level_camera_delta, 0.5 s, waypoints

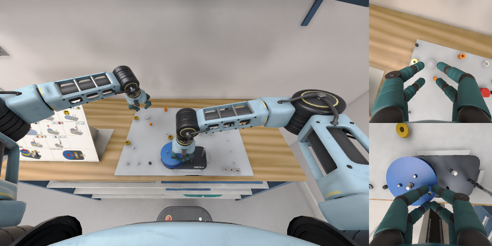R -11 499 218, -9 100 -1, 100 9 0, 2, tips 19 -8 131, 19 10 131, -19 6 130, -19 -6 130. L -222 438 466, -11 91 41, 97 0 26, 22, tips 19 19 131, 19 -19 131, -19 -19 131, -19 19 131. Base. Head 0 52. Camera 581, 0 78 62, 100 0 0

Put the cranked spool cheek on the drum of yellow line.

R500500500500500500515t500491499i500509499m500509500r500491500 L500500500500500500501t500500501i500500500m500500500r500501500 B500500500
